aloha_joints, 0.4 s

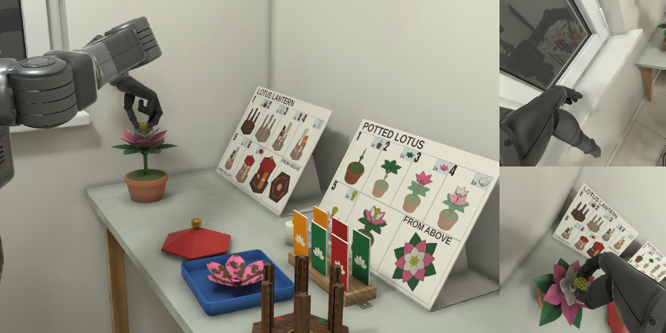R joints 101 20 -113 55 -107 89 -73, 638 -269 213, 0 0 -100, 31 -95 0, 19, tips 13 31 124, 24 64 125, 7 65 124, -10 43 56, -22 42 51. L joints 92 61 -61 126 74 -97 60, 410 238 356, 0 0 -100, -100 0 0, 96, tips 15 12 123, 21 -106 124, 4 -106 125, -13 -107 122, -28 -104 102. Torso joints 332. Camera -967 -557 591, 95 0 -30, 0 -100 0
[1.602, 1.063, -1.061, 2.195, 1.300, -1.694, 1.039, 1.00, 0.015, 0.012, 0.123, 0.021, -0.106, 0.124, 0.004, -0.106, 0.125, -0.013, -0.107, 0.122, -0.028, -0.104, 0.102, 1.755, 0.343, -1.974, 0.959, -1.865, 1.557, -1.271, 0.20, 0.013, 0.031, 0.124, 0.024, 0.064, 0.125, 0.007, 0.065, 0.124, -0.010, 0.043, 0.056, -0.022, 0.042, 0.051, 0.332]

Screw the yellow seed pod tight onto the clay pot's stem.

[1.602, 1.062, -1.062, 2.192, 1.300, -1.693, 1.037, 1.00, 0.015, 0.012, 0.123, 0.021, -0.106, 0.124, 0.004, -0.106, 0.125, -0.013, -0.107, 0.122, -0.028, -0.104, 0.102, 1.731, 0.297, -1.973, 0.876, -1.846, 1.602, -1.219, 0.04, 0.021, 0.060, 0.112, 0.022, 0.051, 0.121, 0.006, 0.052, 0.119, -0.010, 0.043, 0.056, -0.021, 0.041, 0.052, 0.331]
